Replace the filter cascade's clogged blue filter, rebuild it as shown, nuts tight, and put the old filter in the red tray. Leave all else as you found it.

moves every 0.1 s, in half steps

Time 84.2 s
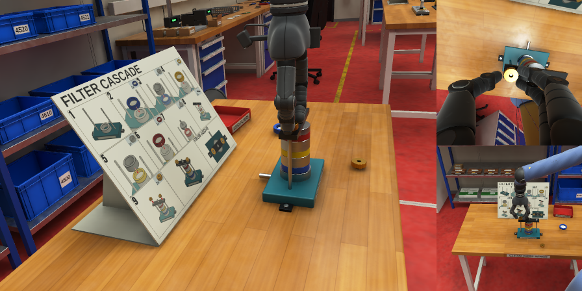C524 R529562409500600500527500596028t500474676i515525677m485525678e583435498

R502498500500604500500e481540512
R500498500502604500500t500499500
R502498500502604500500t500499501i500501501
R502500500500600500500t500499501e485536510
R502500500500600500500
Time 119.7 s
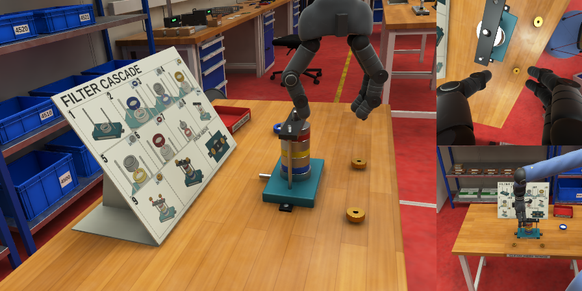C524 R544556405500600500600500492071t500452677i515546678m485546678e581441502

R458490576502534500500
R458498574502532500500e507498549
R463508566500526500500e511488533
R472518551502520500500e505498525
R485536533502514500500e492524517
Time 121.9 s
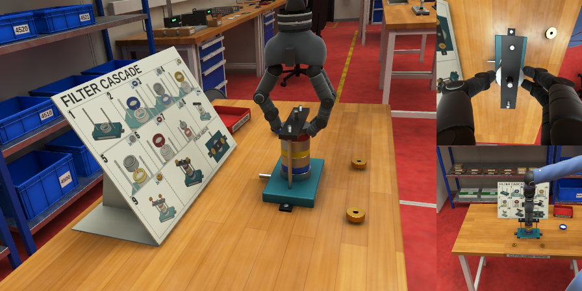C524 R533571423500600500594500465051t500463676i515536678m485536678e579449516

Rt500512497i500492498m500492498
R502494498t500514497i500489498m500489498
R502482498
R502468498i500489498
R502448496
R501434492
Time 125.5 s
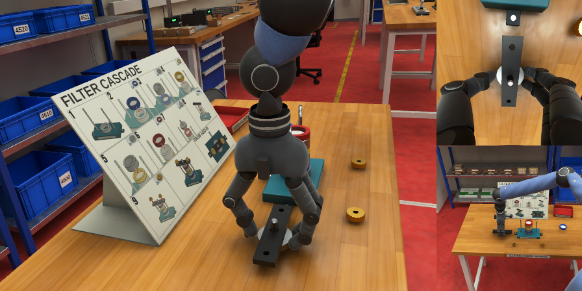C524 R516598376500600500594500466055t500460676i515538678m485538678e572474464

R502452498t500491500i500509500m500509500e507474493
R502434498e511460493
R502414500
R506404505
R508406517
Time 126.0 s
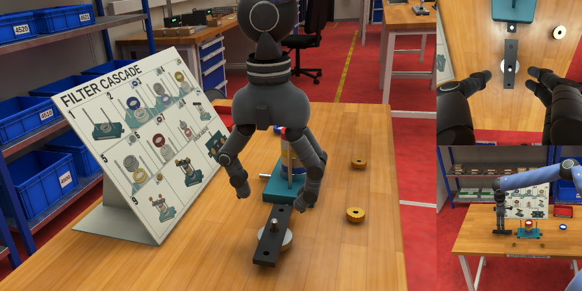C524 R517578377500600500594500466071t500452676i515546678m485546678e575462466

R515420534
R524442559
R532466580
R536482594e500478595
R538494597e502484597
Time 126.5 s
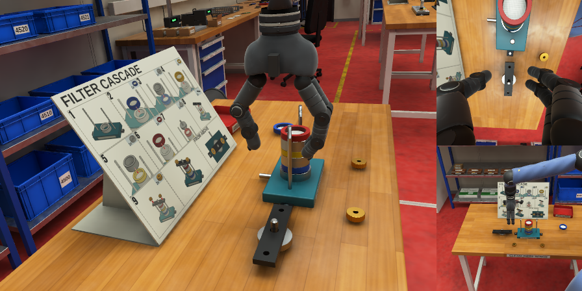C524 R523567394499600500594500466071t500452676i515546678m485546678e576451486

R538496595e504492597
R539498593e506496593
R535502586e509498583
R530508576e507504571
R522528555e501518550
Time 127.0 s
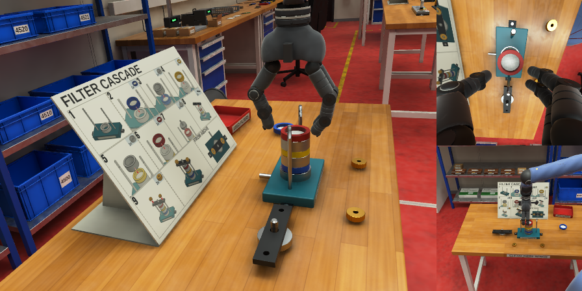C524 R532568420499600500594500466072t500452676i515546678m485546678e579448512

R516548536e493530529
R510560517e487538511
R504558504e486538501
R504552500
R502540498
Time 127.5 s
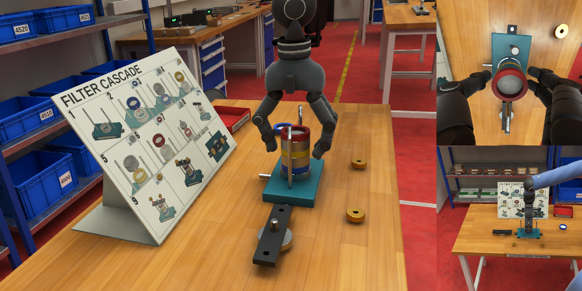C524 R533584423500600500594500466072t500452676i515546678m485546678e576456515

R504526498
R504516498
R502504500
hold
R502498498
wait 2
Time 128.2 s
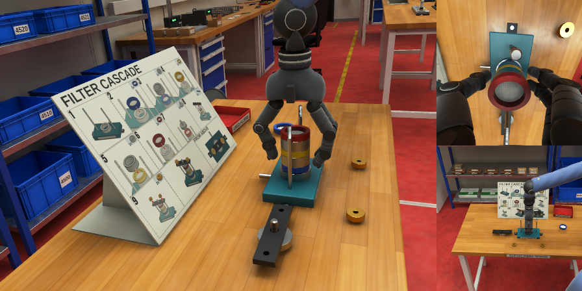C524 R534587423500600500594500466072t500452676i515546678m485546678e575459515

hold
Rt500508500i500492500m500492500
Rt500512500i500488500m500488500
Rt500512500i500488500m500488500
Rt500501500i500499500m500499500
Rt500503499i500500499m500499499
Rt500509498i500496499m500495499
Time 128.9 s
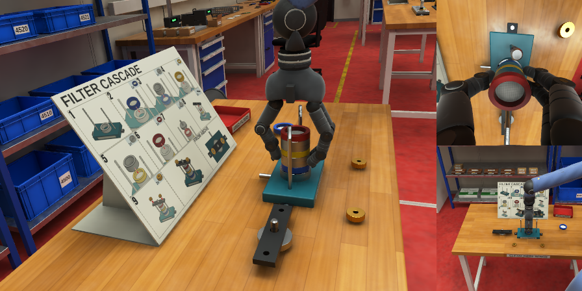C524 R534587423500600500594500466054t500461677i515537678m485537678e575459515

Rt500515496i500490498m500490498
hold
R502490498t500516496i500488498m500488498
R502476498
R508466497
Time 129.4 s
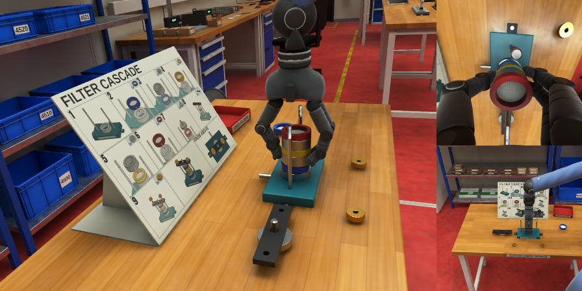C524 R534586423500600500594500466049t500464676i515535678m485535678e576458515

R519464492
R536472484m500488497
R557484476e501492494
R578494470e499496492
R590498465500502500500e499498490
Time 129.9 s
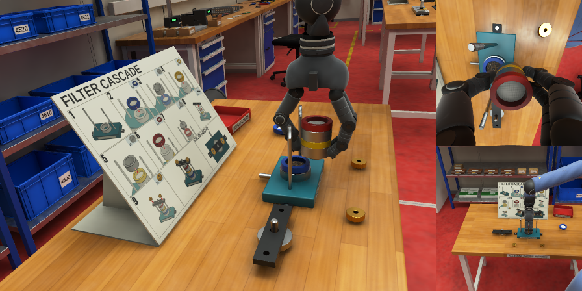C524 R543581420500600500594500466049t500464676i515535678m485535678e577455515

R590504467e496508483
R578514470e494512485
R559532478e490522483
R535550488
R517556494
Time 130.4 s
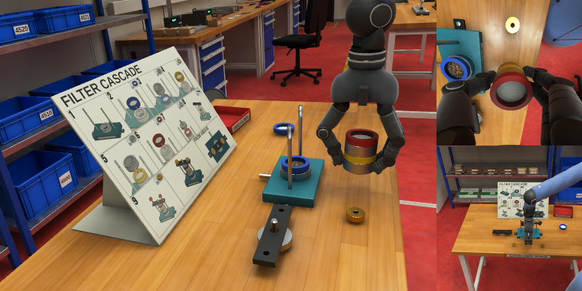C524 R562589413499600500594501465049t500464676i515535678m485535678e575459511

R506548499
R502534500
R502520498
R504508498
hold
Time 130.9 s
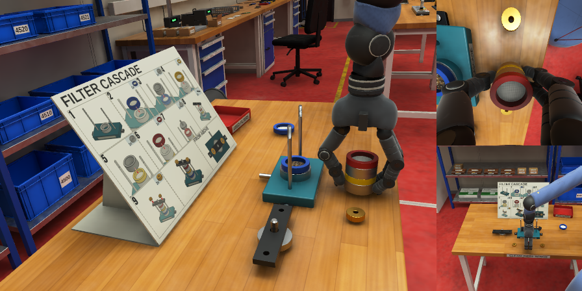C524 R563599413500600500594500465049t500464676i515535678m485535678e572465509

hold
R500498498500498500500t500508499i500494499m500494499
R500498498500496500500t500499500i500499500m500499500
R502496498t500499500i500502500m500502500
R502494498500502500500t500498500i500503500m500503500
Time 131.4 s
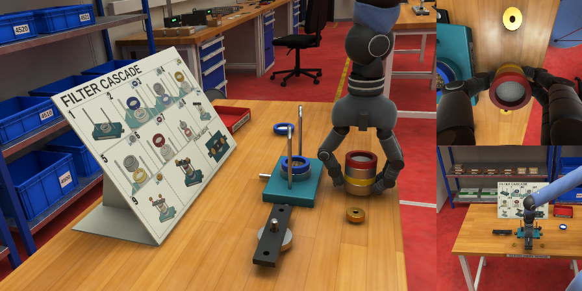C524 R563599413500600500594500467051t500462676i515536678m485536678e573466510

R502484498t500497500i500504500m500504500
R502470498t500492500i500508500m500508500e506480501
R502448498t500492500i500508500m500509500
R502432498t500494500
R502426498
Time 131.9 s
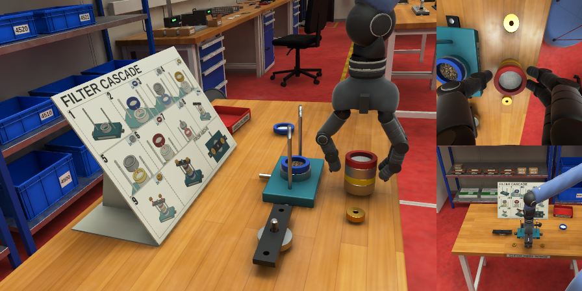C524 R563589412500600499594500466069t500453676i515545678m485545678e575459511

R498430502502502500500m500501500
R483444504
R467462511e509480509
R444480520e505490511
R423492528e501502512
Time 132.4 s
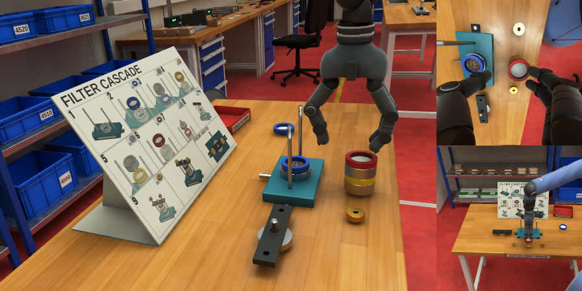C524 R557577414500600500594500465071t500453676i515546678m485546678e578451514

R418500530e499508512
R421500528
R433504525
R448512519
R468532513
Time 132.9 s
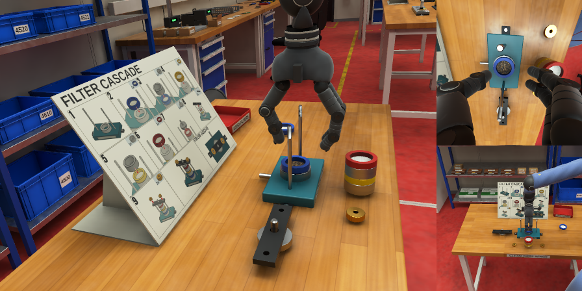C524 R536578422501600500594499465071t500453676i515546678m485546678e577454516

R485548505
R498550500500498502500
R502542498e490526495
R502528498500500502500
R504516498
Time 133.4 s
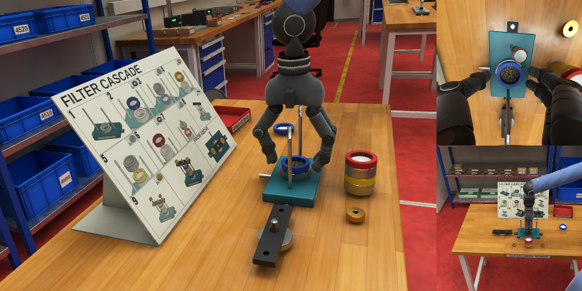C524 R533590423500600500594500466071t500453676i515546678m485546678e575461514

R504508498
hold
hold
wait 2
Rt500504500i500496500m500496500
Rt500512500i500488500m500488500
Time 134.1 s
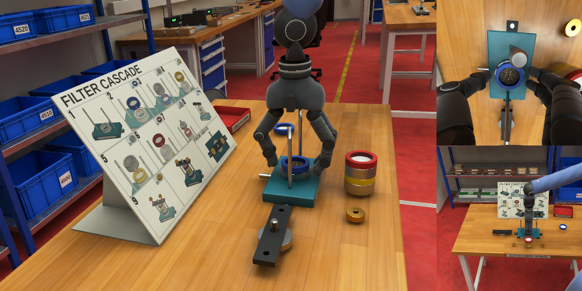C524 R534591423500600500594500465070t500453676i515545678m485546678e574462514

Rt500512500i500488500m500488500
Rt500511500i500489500m500488500
Rt500502500i500499500m500498500
Rt500505499i500497499m500498499
Rt500509497i500494498m500495498
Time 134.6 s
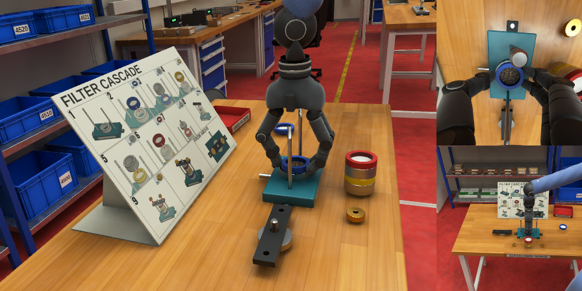C524 R534591423500600500594500465051t500462677i515536678m485536678e574461514

hold
R502494498t500511498i500492499m500492499
R502484498
R502470498
R502448500i500491498
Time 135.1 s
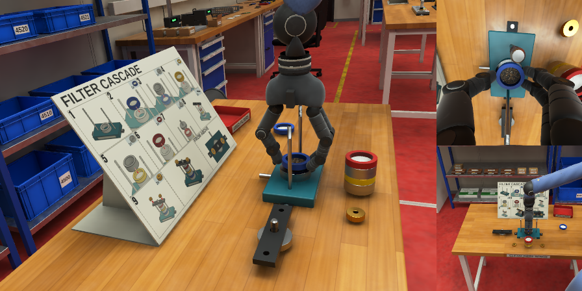C524 R533590423500600500594500466049t500464676i515536678m485536678e575460515

R502428500
R502408498e518452504
R502398496e522444500
R502400498e522446500
R502410500e520456502
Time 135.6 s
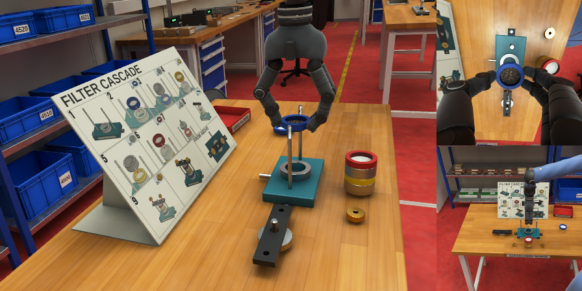C524 R534568423500600500594500466049t500464677i515536678m485535678e580447517

R501426514e517466510
R499446530e516476524
R498468554e516488542
R498488574e516500558
R497496586e517506568
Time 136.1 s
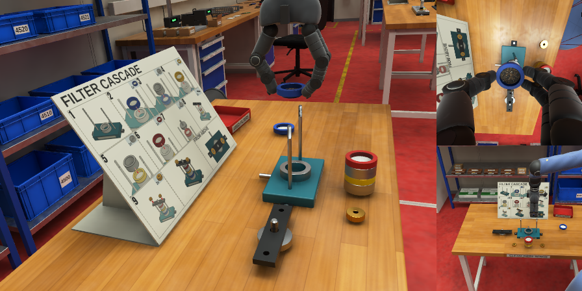C524 R533554435500600500594500466049t500464677i515536678m485535678e586440527

R497498586e519506568
R498504576e518508560
R499506564e513512550
R499512548e508514537
R500524536e501518524
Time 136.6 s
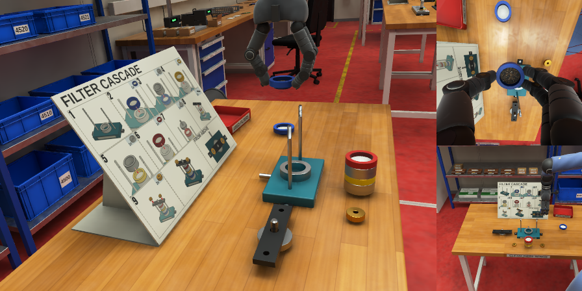C524 R532556454500600500594500466049t500464677i515536678m485535678e590442542

R501542526e494528517
R501560524e490538517
R503580526e486548519
R501590528e486554521
R501592528e486556519
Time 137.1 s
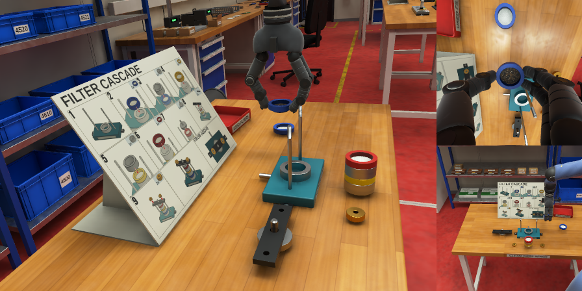C524 R531574462500600500594500466049t500464677i515536678m485535678e588451547

R501588526e486554515
R502576518e487548511
R503566512e487544507
R503554506e490536503
R502542502
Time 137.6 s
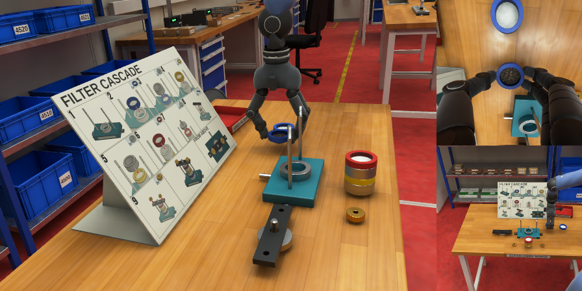C524 R531595467500600500594500465049t500464677i515536678m485535678e585462549

R502526500
R504516500
R502506498
R502500498
hold
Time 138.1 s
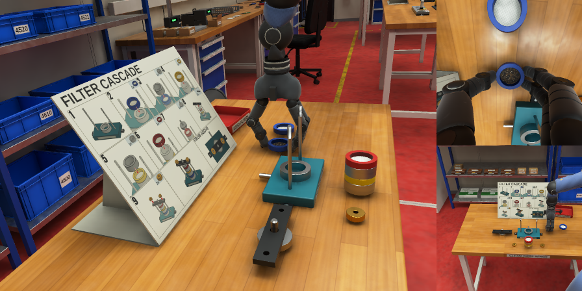C524 R531600467500600500594500465049t500464677i515536678m485535678e584465549

hold
hold
R502496498500498500500t500508498i500494499m500494499
R502496498500496500500t500503500i500498500m500498500
R502494498t500499500i500501500m500501500
R502492498500502500500t500498500i500502500m500502500
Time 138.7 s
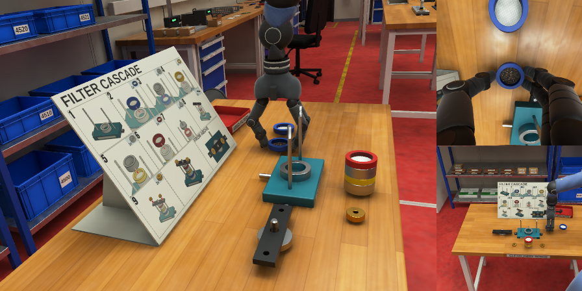C524 R531600467500600500594500467051t500463677i515537678m485536679e584465549

R502482498500504500500t500497500i500503500m500503500e501514510
R502470500t500496500i500504500m500504500e504520521
R505458513t500491500i500509500m500509500e509508525
R509456527e517492530
R515468550e527492547
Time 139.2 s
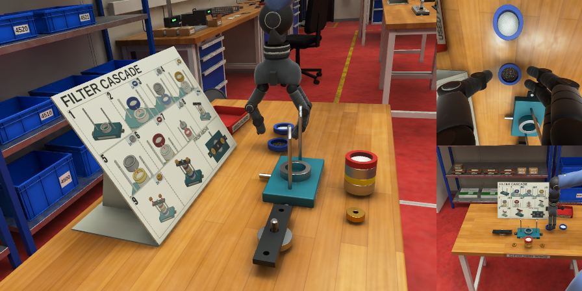C524 R532591471500600500594500466070t500453677i515546678m485545679e587465555

R519486570e534500560
R520498577e534506560
R519502570
R516502556
R514502544
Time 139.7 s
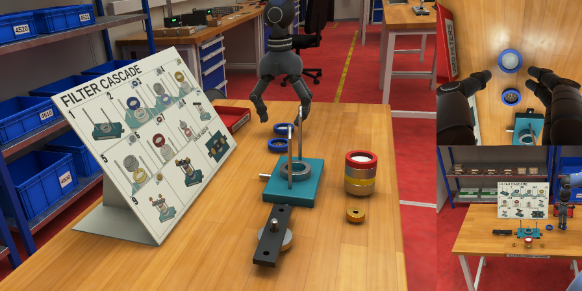C524 R536591489500600499594500466072t500452677i515547678m485546679e596466570

R509500531
R506498519
hold
R504496500
hold
hold
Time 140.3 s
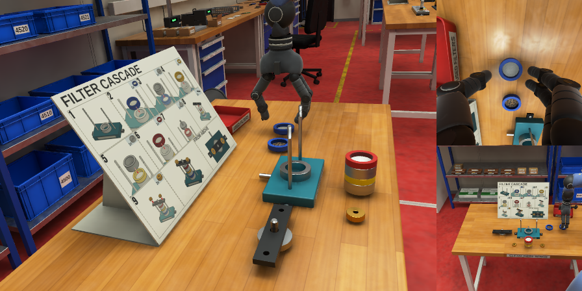C524 R537591493500600500594500466072t500452677i515547678m485546679e599467574

R504508500
R508520501
R508528501
R504528498e492514495
R502524496
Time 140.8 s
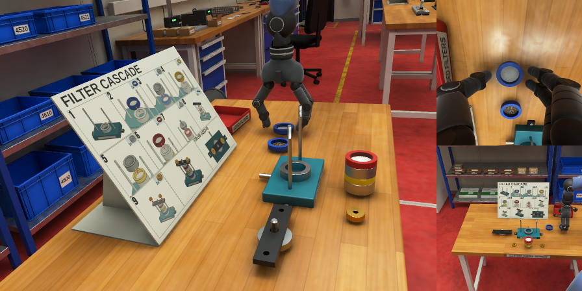C524 R538598493500600500594500466072t500452677i515547678m485546679e598469573

R502514496
R504506500
hold
hold
hold
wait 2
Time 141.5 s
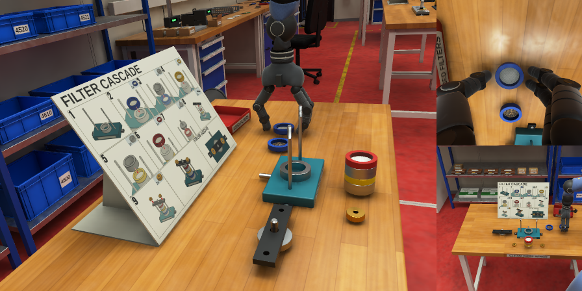C524 R538600494500600500594500466072t500452677i515547678m485546679e597470573

Rt500509500i500491500m500491500
Rt500512500i500488500m500488500
Rt500512500i500488500m500487500
Rt500502499i500498499m500498499
Rt500504499i500497499m500497499
Rt500509498i500495499m500494498
Rt500511498i500493499m500492499
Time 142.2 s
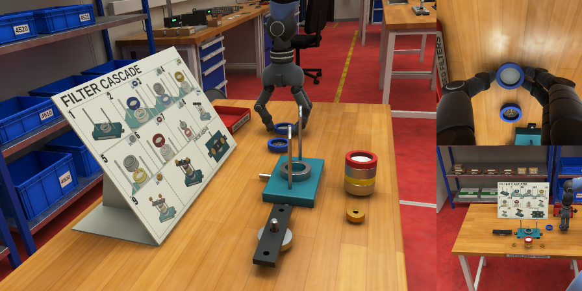C524 R538600494500600500594500466051t500463677i515536678m485536678e597470573

Ri500493499
R502490498t500510498i500492499m500491499
R502476498m500491498
R501456492
R502438484i500492498
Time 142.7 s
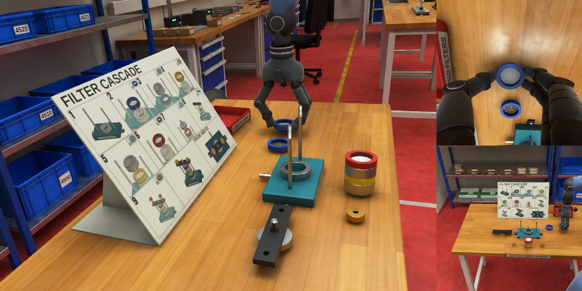C524 R538595493500600500594500466049t500464677i515535678m485536678e598468574

R500424464e498462480
R498418441
R496416423502500500500
R497418417
R497418415e478456439
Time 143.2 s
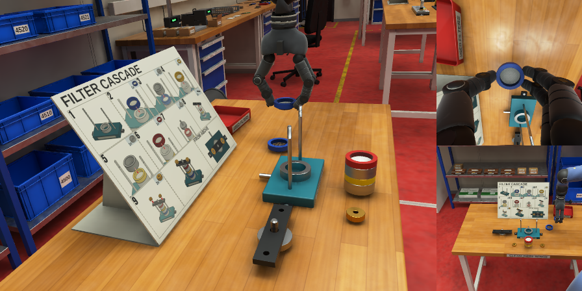C524 R537575478499600500594501466049t500464677i515535678m485536678e595457564

R497420417e480456438
R497424415e481454432
R495428409e486436418
R496442401e485442412
R495458395e479466413
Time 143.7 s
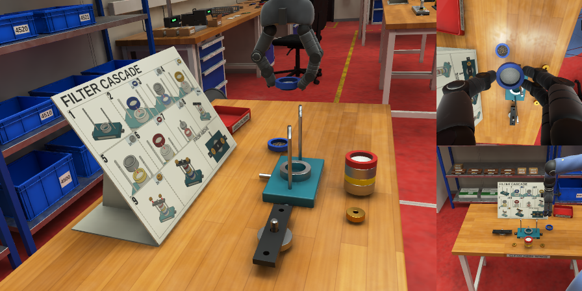C524 R535556454500600501594501466049t500464677i515535678m485536678e591441543

R495478397e473490417
R495490399e470500418
R498498405e474506423
R499504417e477510433
R501524438e477522451
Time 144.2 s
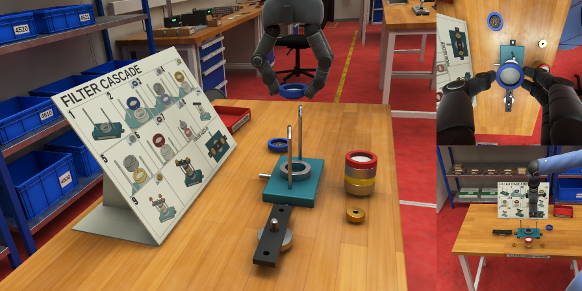C524 R534554431500600501594500466049t500464677i515535678m485536678e584440521

R500548460e477534471
R502576480e474550483
R501590492e475558493
R502590498e476558497
R504580500e475568505
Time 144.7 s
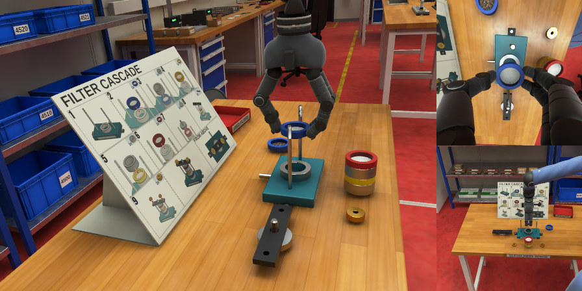C524 R533574423500600501594500466049t500464677i515535678m485536678e578451515

R504564498
R504552500
R502536498
R502522498
R504512498
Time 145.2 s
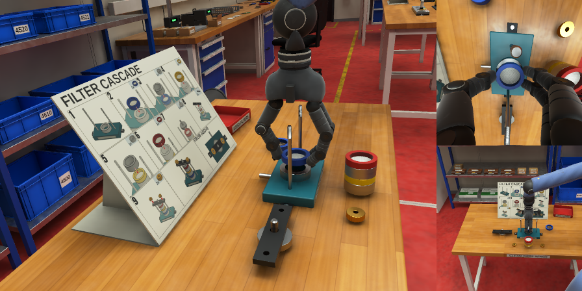C524 R533587423500600500594500466049t500464677i515535678m485536678e575461515

hold
R502498500
hold
R502498498
hold
hold
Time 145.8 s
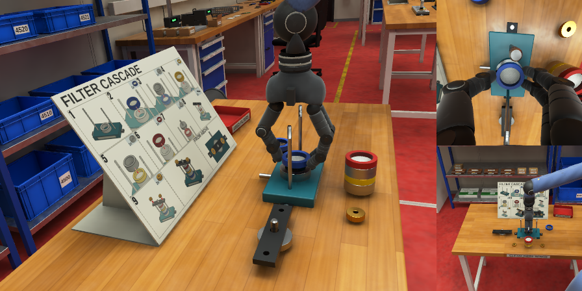C524 R534588423500600500594500466049t500464677i515535678m485536678e574462516

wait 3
R500498500
R500502500
R502506500
R502506500
R502504500
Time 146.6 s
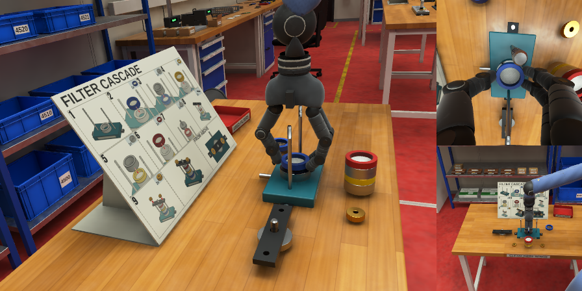C524 R533590424500600500594500466049t500464677i515535678m485536678e574463516

R502504498
R502506498
R502506498
hold
R504500498
hold
